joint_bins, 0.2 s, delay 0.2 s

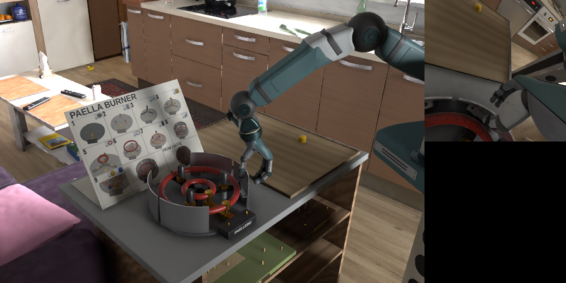R joints -76 53 76 66 167, 206 545 75, -4 37 -93, -6 -93 -37, 30, tips 15 24 124, 21 69 125, 4 69 125. Torso joints 653. Base. Camera -802 927 751, 86 -23 -46, -25 -97 1

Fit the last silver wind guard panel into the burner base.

128 121 127 135 128 78 128 128 128 128 128 128 128 128 128 128 128 128 128
